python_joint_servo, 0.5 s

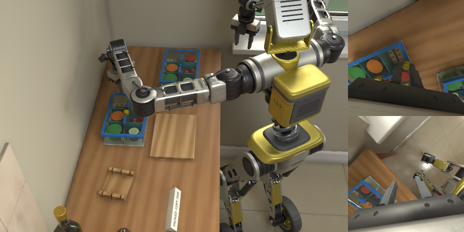R joints 99 25 -82 112 -78 98 145, 353 -47 171, 0 0 -100, -83 -55 0, 48. L joints 80 82 -76 90 89 -95 32, 399 490 98, -1 -1 -100, 40 -92 1, 18. Torso joints 397. Base. Camera -888 872 1305, 63 -30 -72, -44 -90 -2
right.servo_j([1.732, 0.437, -1.438, 1.954, -1.362, 1.704, 2.525])
right.gripper.move(0.048)
left.servo_j([1.403, 1.423, -1.328, 1.568, 1.561, -1.651, 0.557])
left.gripper.move(0.018)
torso.move(0.397)
base.move(0.000, 0.000, 0.000)

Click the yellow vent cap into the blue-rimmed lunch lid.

right.servo_j([1.731, 0.438, -1.438, 1.955, -1.363, 1.703, 2.524])
left.servo_j([1.486, 1.211, -1.392, 1.734, 1.585, -1.673, 0.816])
left.gripper.move(0.007)
